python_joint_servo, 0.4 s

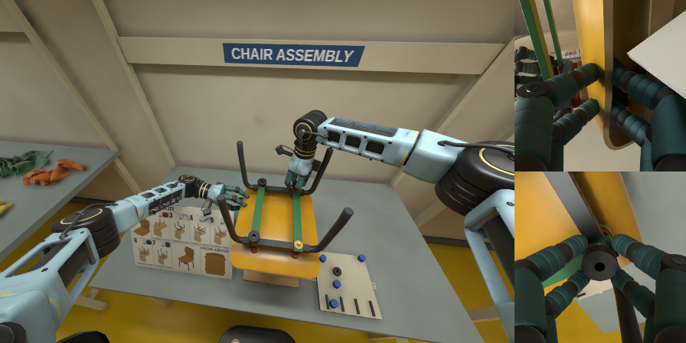R joints 98 23 -103 77 -81 83 -98, 540 -94 1060, 0 0 -100, 87 -49 0, 19, tips 18 -18 131, 19 17 131, -19 18 132, -19 -18 131. L joints 56 36 -82 55 -19 73 61, 511 88 979, -11 -98 -17, 10 16 -98, 1, tips 18 10 130, 19 -7 130, -19 -7 131, -19 11 130. Torso joints 798. Base. Camera 137 8 1502, 72 6 -70, 8 -100 0
right.servo_j([1.713, 0.402, -1.793, 1.348, -1.408, 1.440, -1.709])
right.gripper.move(0.019)
right.move_thumb(0.018, -0.018, 0.131)
right.move_index(0.019, 0.017, 0.131)
right.move_middle(-0.019, 0.018, 0.132)
right.move_ring(-0.019, -0.018, 0.131)
left.servo_j([0.977, 0.628, -1.431, 0.962, -0.332, 1.270, 1.066])
left.gripper.move(0.001)
left.move_thumb(0.018, 0.010, 0.130)
left.move_index(0.019, -0.007, 0.130)
left.move_middle(-0.019, -0.007, 0.131)
left.move_ring(-0.019, 0.011, 0.130)
torso.move(0.798)
base.move(0.000, 0.000, 0.000)

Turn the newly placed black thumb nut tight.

right.servo_j([1.683, 0.411, -1.756, 1.355, -1.444, 1.457, -2.610])
right.gripper.move(0.014)
right.move_thumb(0.018, -0.014, 0.131)
right.move_index(0.019, 0.014, 0.131)
right.move_middle(-0.019, 0.015, 0.131)
right.move_ring(-0.019, -0.015, 0.131)
left.servo_j([0.980, 0.631, -1.435, 0.967, -0.338, 1.262, 1.069])
left.gripper.move(0.000)
left.move_thumb(0.018, -0.015, 0.114)
left.move_index(0.020, 0.024, 0.110)
left.move_middle(-0.020, 0.027, 0.107)
left.move_ring(-0.020, -0.030, 0.093)
torso.move(0.800)
